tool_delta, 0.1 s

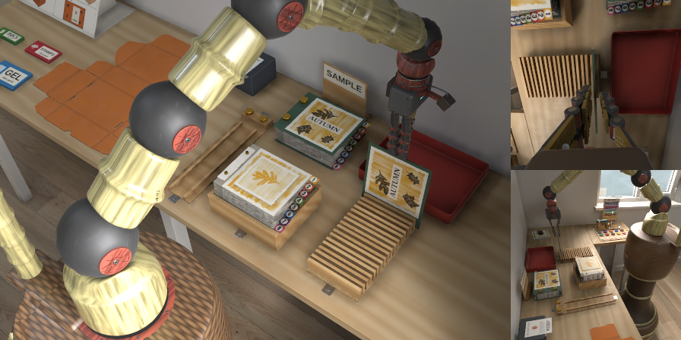R 238 1070 996, -5 100 -7, 62 8 78, 14. Base. Camera 2075, -6 75 66, 100 8 0

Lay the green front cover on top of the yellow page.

R497499527501500500500 B500500500
